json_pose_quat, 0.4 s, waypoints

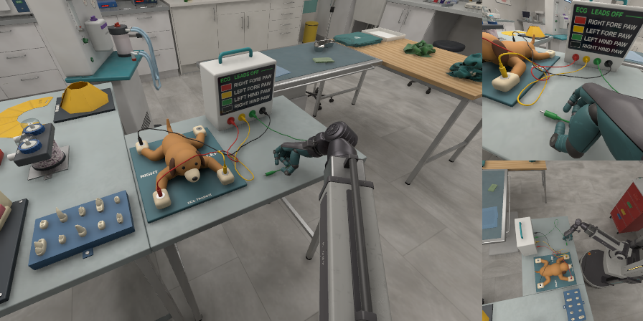R 606 24 877, -23 44 -87, 91 40 -3, 7, tips 18 29 104, 18 67 105, 6 36 86, -9 31 78, -18 32 70. Base. Camera 37 168 1438, 74 -2 -67, -3 -100 0
{"arm": {"position": [0.606, 0.024, 0.877], "rotation": [0.224, -0.531, -0.807, -0.128], "gripper": 0.007, "thumb": [0.018, 0.029, 0.104], "index": [0.018, 0.067, 0.105], "middle": [0.006, 0.036, 0.086], "ring": [-0.009, 0.031, 0.078], "little": [-0.018, 0.032, 0.070]}, "base": [0.000, 0.000, 0.000]}

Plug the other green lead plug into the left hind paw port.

{"arm": {"position": [0.610, 0.048, 0.861], "rotation": [0.228, -0.525, -0.810, -0.124], "index": [0.018, 0.066, 0.105], "middle": [0.006, 0.037, 0.087], "ring": [-0.009, 0.032, 0.077], "little": [-0.018, 0.032, 0.071]}}
